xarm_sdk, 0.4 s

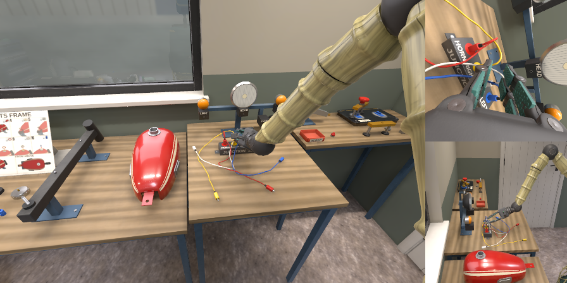R 884 -109 108, 87 23 -43, 48 -48 73, 26. Camera 139 2 593, 82 2 -57, 2 -100 0
arm.set_servo_cartesian([884.0, -109.0, 108.1, 120.5, -31.9, 87.2])
arm.set_gripper_position(194)

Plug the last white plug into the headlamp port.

arm.set_servo_cartesian([886.9, -64.1, 107.2, 129.5, -6.3, 98.4])
arm.set_gripper_position(236)
